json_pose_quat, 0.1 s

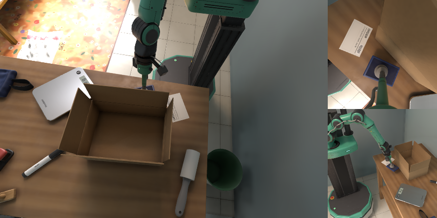R 271 468 50, 2 27 -96, 64 73 22, 0. Camera 214 793 673, -5 -40 -92, -100 -6 8
{"arm": {"position": [0.271, 0.468, 0.050], "rotation": [0.036, -0.341, -0.930, -0.133], "gripper": 0.000}}

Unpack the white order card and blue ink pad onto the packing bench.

{"arm": {"position": [0.272, 0.472, 0.026], "rotation": [0.044, -0.333, -0.933, -0.130]}}
